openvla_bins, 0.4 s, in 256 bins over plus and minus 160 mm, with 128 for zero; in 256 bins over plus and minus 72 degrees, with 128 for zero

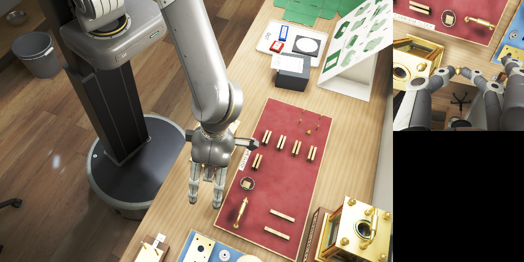R 40 96 817, 1 56 83, -21 81 -54, 10, tips 0 -19 176, 30 95 177, 0 15 178, -30 94 176. Base. Camera 885, -1 -56 -83

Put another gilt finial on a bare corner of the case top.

121 109 132 127 95 79 0 128 128 128 128 128 128 128 128 128 128 128 128 128 128 128
